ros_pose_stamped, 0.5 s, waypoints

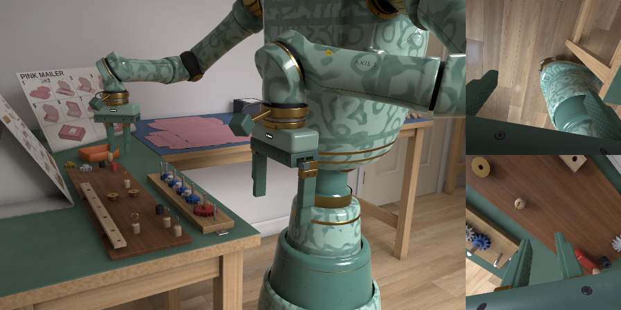R 447 -327 103, 0 1 -100, 83 -56 -1, 30. L 344 286 154, 0 0 -100, 0 -100 0, 110. Base. Camera 694 790 403, -45 -85 -28, -88 47 1
right_pose: {position: {x: 0.4467, y: -0.3271, z: 0.1027}, orientation: {x: -0.884, y: -0.468, z: 0.000, w: 0.004}}
right_gripper: {position: 0.0298}
left_pose: {position: {x: 0.3439, y: 0.2862, z: 0.1539}, orientation: {x: 1.000, y: 0.000, z: 0.002, w: 0.002}}
left_gripper: {position: 0.1100}
base: {forward: 0.0000, left: 0.0000, turn_left: 0.000}

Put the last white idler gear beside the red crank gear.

right_pose: {position: {x: 0.5147, y: -0.4607, z: 0.0878}, orientation: {x: -0.869, y: -0.495, z: 0.000, w: 0.004}}
left_pose: {position: {x: 0.3440, y: 0.2862, z: 0.1539}, orientation: {x: 1.000, y: 0.000, z: 0.002, w: 0.002}}
